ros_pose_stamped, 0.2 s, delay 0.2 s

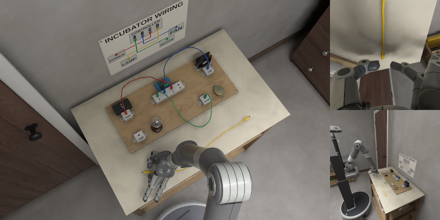R 454 -27 37, 26 55 -79, -83 55 12, 25, tips 0 -25 158, 30 122 159, 0 23 161, -30 124 157. Base. Camera 225 46 1453, 28 -20 -94, -60 -80 0
pose: {position: {x: 0.4543, y: -0.0271, z: 0.0370}, orientation: {x: -0.431, y: 0.843, z: 0.199, w: 0.253}}
gripper: {position: 0.0252}
thumb: {thumb_x: 0.0000, thumb_y: -0.0252, thumb_z: 0.1576}
index: {index_x: 0.0303, index_y: 0.1222, index_z: 0.1593}
middle: {middle_x: 0.0000, middle_y: 0.0233, middle_z: 0.1606}
ring: {ring_x: -0.0303, ring_y: 0.1244, ring_z: 0.1569}
base: {forward: 0.0000, left: 0.0000, turn_left: 0.000}

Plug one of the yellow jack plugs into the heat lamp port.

pose: {position: {x: 0.4515, y: -0.0316, z: 0.0112}, orientation: {x: -0.421, y: 0.848, z: 0.197, w: 0.254}}
gripper: {position: 0.0254}
thumb: {thumb_x: 0.0000, thumb_y: -0.0251, thumb_z: 0.1577}
index: {index_x: 0.0303, index_y: 0.1252, index_z: 0.1564}
middle: {middle_x: 0.0000, middle_y: 0.0238, middle_z: 0.1605}
ring: {ring_x: -0.0303, ring_y: 0.1242, ring_z: 0.1571}
